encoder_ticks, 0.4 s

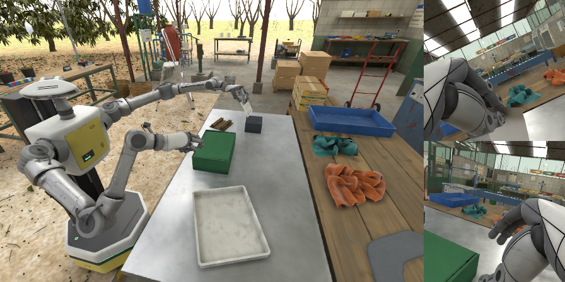R joints 60 29 -19 112 43 -79 53, 715 -46 210, 27 56 -79, 89 16 42, 56, tips 13 15 134, 26 87 136, 7 86 136, -11 44 71. L joints 77 72 -59 62 97 -28 5, 877 515 211, 59 -24 -77, -80 -1 -60, 0, tips 18 -44 133, 26 -55 135, 7 -65 134, -11 -47 61. Torso joints 480. Base. Camera 956 -679 679, -20 81 -55, 97 23 -1
2736,2381,1836,3317,2533,1149,2651,56,13,15,134,26,87,136,7,86,136,-11,44,71,2928,2863,1382,2758,3157,1734,2105,0,18,-44,133,26,-55,135,7,-65,134,-11,-47,61,480,0,0,2048

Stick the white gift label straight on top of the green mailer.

2736,2380,1836,3315,2533,1150,2650,56,13,15,134,26,87,136,7,87,136,-11,44,71,2841,2978,1355,3122,2668,1770,2695,0,14,-52,130,24,-49,133,7,-62,133,-11,-47,60,480,0,0,2048
